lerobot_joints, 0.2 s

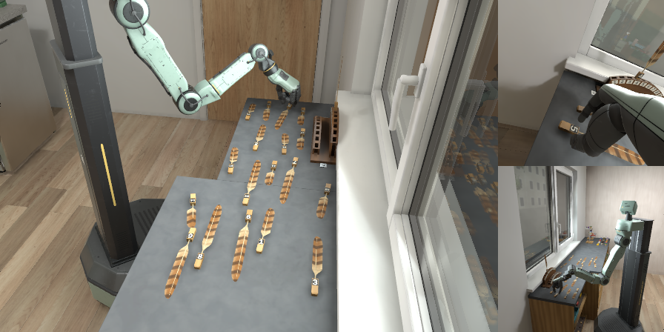R joints 5 19 103 -20 -89 48, 682 -103 795, 16 13 -98, 58 -81 -2, 16, tips 19 32 149, 20 81 151, 8 52 89, -13 49 79. Torso joints 526. Base. Camera -317 -1499 1643, 41 71 -57, 87 -49 1
{"j1.pos": 5.3, "j2.pos": 19.4, "j3.pos": 102.5, "j4.pos": -19.8, "j5.pos": -89.1, "j6.pos": 47.8, "grip.pos": 14, "thumb_x.pos": 19.2, "thumb_y.pos": 31.8, "thumb_z.pos": 148.8, "index_x.pos": 20.2, "index_y.pos": 81.0, "index_z.pos": 150.6, "middle_x.pos": 7.7, "middle_y.pos": 52.0, "middle_z.pos": 89.4, "ring_x.pos": -13.4, "ring_y.pos": 48.8, "ring_z.pos": 79.2, "t1.pos": 526.0, "forward.pos": 0.0, "left.pos": 0.0, "turn_left.pos": 0.0}

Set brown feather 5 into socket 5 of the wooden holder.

{"j1.pos": 5.5, "j2.pos": 19.2, "j3.pos": 101.6, "j4.pos": -19.4, "j5.pos": -88.5, "j6.pos": 47.7, "grip.pos": 8, "thumb_x.pos": 19.2, "thumb_y.pos": 36.2, "thumb_z.pos": 148.8, "index_x.pos": 20.7, "index_y.pos": 74.3, "index_z.pos": 150.6, "middle_x.pos": 7.7, "middle_y.pos": 52.2, "middle_z.pos": 89.7, "ring_x.pos": -13.6, "ring_y.pos": 48.8, "ring_z.pos": 79.2, "t1.pos": 526.0, "forward.pos": 0.0, "left.pos": 0.0, "turn_left.pos": 0.0}
